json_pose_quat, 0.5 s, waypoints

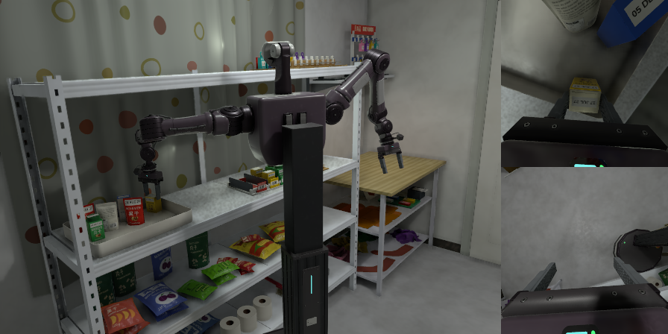R 72 -590 127, -29 -10 -95, -20 98 -4, 110. L 365 538 78, 0 0 -100, 72 69 0, 55. Base. Camera -1350 653 633, 91 -32 -26, -34 -94 -5
{"right": {"position": [0.072, -0.590, 0.127], "rotation": [0.148, 0.097, -0.984, 0.034], "gripper": 0.110}, "left": {"position": [0.365, 0.538, 0.078], "rotation": [0.001, 0.393, 0.919, 0.000], "gripper": 0.055}, "base": [0.000, 0.000, 0.000]}

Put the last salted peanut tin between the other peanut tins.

{"left": {"position": [0.364, 0.537, 0.090], "rotation": [0.012, 0.394, 0.919, 0.003], "gripper": 0.050}}
